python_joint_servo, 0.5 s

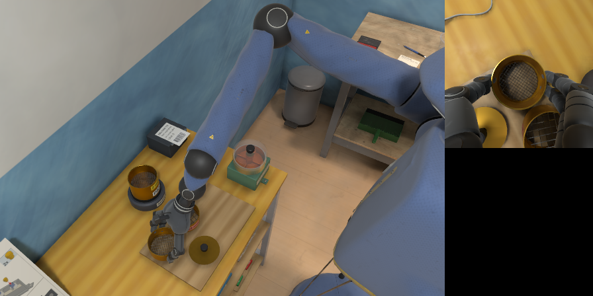R joints 107 -13 -117 99 -40 -6 -136, 596 422 865, 16 39 -91, 93 -38 1, 92, tips 0 -58 177, 15 56 178, -15 56 178. Torso joints 665. Camera 86 732 1999, 42 -49 -76, -75 -66 0
arm.servo_j([1.871, -0.225, -2.044, 1.726, -0.690, -0.100, -2.366])
arm.gripper.move(0.092)
arm.move_thumb(0.000, -0.058, 0.177)
arm.move_index(0.015, 0.056, 0.178)
arm.move_middle(-0.015, 0.056, 0.178)
torso.move(0.665)

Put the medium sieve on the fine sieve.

arm.servo_j([1.933, -0.201, -1.986, 1.753, -0.738, -0.059, -2.309])
arm.gripper.move(0.077)
arm.move_thumb(0.000, -0.026, 0.172)
arm.move_index(0.015, 0.030, 0.175)
arm.move_middle(-0.015, 0.031, 0.175)
